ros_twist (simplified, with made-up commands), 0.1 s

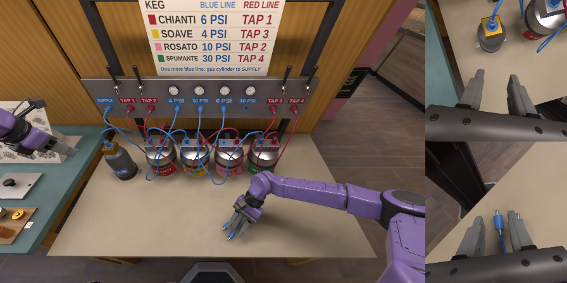R 295 -85 60, -53 45 -72, 65 76 0, 38. L 456 478 329, 31 -15 -94, -42 -91 1, 38. Base. Head 1 48. Camera 129 1 738, 67 1 -74, 1 -100 0

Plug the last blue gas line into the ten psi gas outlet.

right_twist: {linear: {x: -0.010, y: 0.004, z: -0.077}, angular: {x: 0.04, y: 0.05, z: 0.05}}
right_gripper: {position: 0.038}
left_twist: {linear: {x: 0.000, y: 0.000, z: 0.000}, angular: {x: 0.00, y: 0.00, z: 0.00}}
left_gripper: {position: 0.038}
cmd_vel: {linear: {x: 0.000, y: 0.000}, angular: {z: 0.00}}
head: {pan: 0.00, tilt: 0.00}
